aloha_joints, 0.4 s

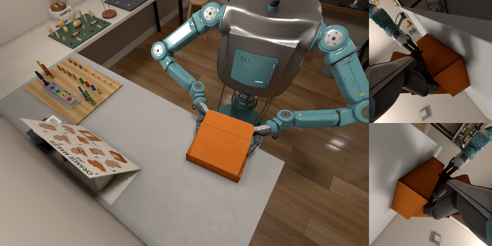R joints 49 51 -82 120 -50 -34 17, 516 -106 92, 99 0 -16, 0 100 0, 0, tips 15 36 124, 21 51 126, 5 52 124. L joints 50 51 -83 119 -50 -34 18, 517 104 92, 99 0 -15, 0 100 0, 0, tips 15 -37 124, 21 -52 126, 4 -52 125. Torso joints 241. Base. Camera 932 63 853, -47 -28 -83, -45 89 -5
[0.874, 0.889, -1.456, 2.084, -0.880, -0.596, 0.307, 0.00, 0.015, -0.037, 0.124, 0.021, -0.052, 0.126, 0.004, -0.052, 0.125, 0.860, 0.893, -1.440, 2.089, -0.870, -0.590, 0.295, 0.00, 0.015, 0.036, 0.124, 0.021, 0.051, 0.126, 0.005, 0.052, 0.124, 0.241, 0.000, 0.000, 0.000]

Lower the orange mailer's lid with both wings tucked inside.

[0.876, 0.889, -1.457, 2.085, -0.873, -0.595, 0.304, 0.11, 0.014, -0.031, 0.124, 0.021, -0.061, 0.126, 0.004, -0.060, 0.124, 0.863, 0.893, -1.441, 2.089, -0.865, -0.590, 0.291, 0.11, 0.014, 0.030, 0.124, 0.020, 0.059, 0.126, 0.004, 0.059, 0.124, 0.241, 0.000, 0.000, 0.000]
